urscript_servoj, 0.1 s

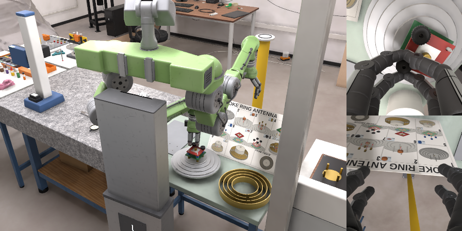R joints 2 27 87 1 116 153 24, 590 -214 344, 0 0 -100, 0 100 0, 100, tips 18 -58 146, 18 58 147, -18 58 147, -18 -58 147. L joints -41 -33 79 61 51 -137 111, 350 -38 124, 0 0 -100, -95 -30 0, 0, tips 19 2 145, 18 -6 145, -18 -5 145, -18 5 146. Torso joints 827. Base. Camera -971 -641 1139, 76 41 -50, 47 -88 -2
servoj([0.0312, 0.4626, 1.5209, 0.0164, 2.0243, 2.6622, 0.4229]) # right
rq_move(53) # right
set_thumb([0.018, -0.058, 0.146]) # right
set_index([0.018, 0.058, 0.147]) # right
set_middle([-0.018, 0.058, 0.147]) # right
set_ring([-0.018, -0.058, 0.147]) # right
servoj([-0.7242, -0.5793, 1.3767, 1.0722, 0.8949, -2.3832, 1.9291]) # left
rq_move(255) # left
set_thumb([0.019, 0.002, 0.145]) # left
set_index([0.018, -0.006, 0.145]) # left
set_middle([-0.018, -0.005, 0.145]) # left
set_ring([-0.018, 0.005, 0.146]) # left
set_torso([0.827])
set_base([0.000, 0.000, 0.0000])

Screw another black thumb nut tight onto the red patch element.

servoj([0.0309, 0.4573, 1.5228, 0.0176, 2.0289, 2.6565, 0.4282]) # right
rq_move(52) # right
set_thumb([0.018, -0.058, 0.147]) # right
servoj([-0.7262, -0.5319, 1.2734, 1.1653, 0.9460, -2.4546, 1.4418]) # left
set_thumb([0.018, -0.019, 0.132]) # left
set_index([0.018, 0.025, 0.125]) # left
set_middle([-0.018, 0.027, 0.124]) # left
set_ring([-0.018, -0.027, 0.125]) # left
set_torso([0.829])
set_base([0.000, 0.000, -0.0001])
